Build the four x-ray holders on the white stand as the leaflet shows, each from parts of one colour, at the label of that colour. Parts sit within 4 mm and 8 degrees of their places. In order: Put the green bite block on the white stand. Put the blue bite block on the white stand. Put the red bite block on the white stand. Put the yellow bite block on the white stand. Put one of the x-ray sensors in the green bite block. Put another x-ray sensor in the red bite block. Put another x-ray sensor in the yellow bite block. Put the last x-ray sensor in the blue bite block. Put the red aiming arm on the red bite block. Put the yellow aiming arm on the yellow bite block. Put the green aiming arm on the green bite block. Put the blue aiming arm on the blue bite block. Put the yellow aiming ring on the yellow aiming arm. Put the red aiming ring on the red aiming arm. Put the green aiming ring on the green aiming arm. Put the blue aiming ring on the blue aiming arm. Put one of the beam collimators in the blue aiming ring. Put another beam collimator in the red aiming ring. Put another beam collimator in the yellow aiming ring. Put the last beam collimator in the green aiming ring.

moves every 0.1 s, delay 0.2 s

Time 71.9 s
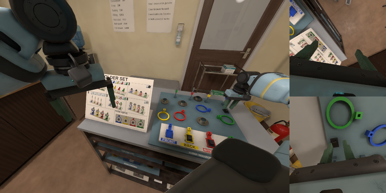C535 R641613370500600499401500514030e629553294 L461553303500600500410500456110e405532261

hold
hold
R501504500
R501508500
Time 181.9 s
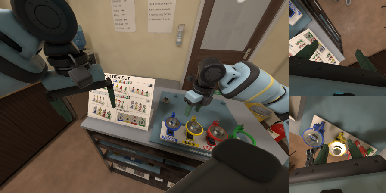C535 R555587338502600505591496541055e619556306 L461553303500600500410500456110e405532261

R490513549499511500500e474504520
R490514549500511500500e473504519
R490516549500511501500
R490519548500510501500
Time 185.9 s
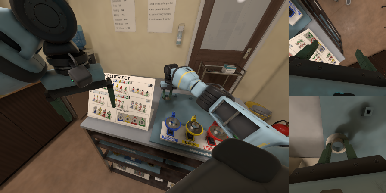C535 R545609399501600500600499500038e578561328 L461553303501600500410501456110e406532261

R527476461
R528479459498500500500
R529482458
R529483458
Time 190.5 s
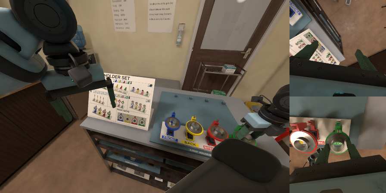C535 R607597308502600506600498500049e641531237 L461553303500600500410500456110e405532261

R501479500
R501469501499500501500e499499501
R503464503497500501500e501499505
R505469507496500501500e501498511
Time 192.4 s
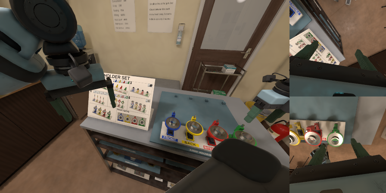C535 R611577313500600500600500500075e641529242 L461553303500600500410500456110e405532261

done
